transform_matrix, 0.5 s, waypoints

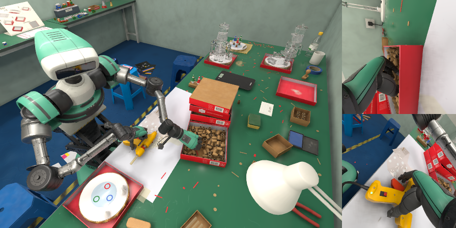R 446 22 25, 0 1 -100, -4 100 1, 92, tips 15 -6 124, 24 101 125, 6 101 125, -10 40 66, -21 39 59. L 729 168 17, 19 65 -73, -96 27 -1, 12, tips 15 -27 124, 15 -65 125, 6 -44 74, -10 -40 66, -22 -39 60. Base. Camera 923 -392 809, -38 61 -70, 86 52 -2
right matrix: -0.999 -0.039 -0.001 0.446 -0.039 0.999 0.009 0.022 0.000 0.009 -1.000 0.025; gripper: 0.092; thumb: 0.015 -0.006 0.124; index: 0.024 0.101 0.125; middle: 0.006 0.101 0.125; ring: -0.010 0.040 0.066; little: -0.021 0.039 0.059
left matrix: -0.195 -0.962 0.191 0.729 -0.707 0.272 0.653 0.168 -0.680 -0.008 -0.733 0.017; gripper: 0.012; thumb: 0.015 -0.027 0.124; index: 0.015 -0.065 0.125; middle: 0.006 -0.044 0.074; ring: -0.010 -0.040 0.066; little: -0.022 -0.039 0.060
base: 0.000 0.000 0.000

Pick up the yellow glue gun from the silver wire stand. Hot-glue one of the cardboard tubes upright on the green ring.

right matrix: -0.999 -0.038 0.000 0.446 -0.038 0.999 0.009 0.022 0.000 0.009 -1.000 0.026; gripper: 0.081; thumb: 0.015 0.000 0.124; index: 0.024 0.096 0.125; middle: 0.006 0.096 0.125; ring: -0.010 0.041 0.066
left matrix: -0.195 -0.962 0.190 0.729 -0.707 0.272 0.653 0.169 -0.680 -0.007 -0.733 0.016; gripper: 0.005; thumb: 0.015 -0.032 0.124; index: 0.015 -0.062 0.125; little: -0.021 -0.039 0.060
